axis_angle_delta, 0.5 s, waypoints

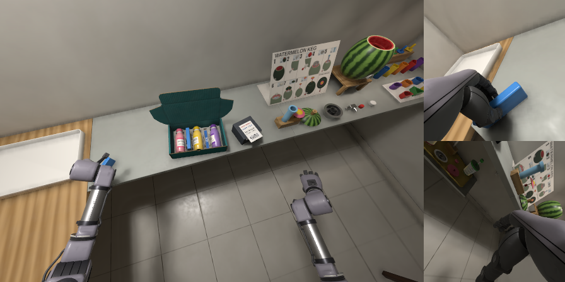R 352 -491 740, -5 -49 -87, 100 -3 -4, 96, tips 15 -12 123, 26 105 124, 5 106 125, -16 106 122, -40 102 103. L 427 549 808, 0 0 -100, -43 -90 0, 15, tips 15 -33 123, 22 -64 125, 5 -63 125, -12 -62 122, -31 -61 109. Base. Camera 222 -1 1543, 44 0 -90, -1 -100 0

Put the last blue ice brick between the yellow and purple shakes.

right position: 0.0 0.0 0.0; thumb: 0.0 0.0 0.0; ring: 0.0 0.0 0.0
left position: 0.0 0.0 4.6; rotation: -0.25 0.29 -0.92 0.8; gripper: 0.1; thumb: 0.1 -1.3 -0.5; index: -0.1 0.9 -0.3; middle: 0.0 0.5 -0.1; ring: 0.0 0.2 -0.1; little: 0.0 0.2 0.0
base: 0.0 0.0 0.0
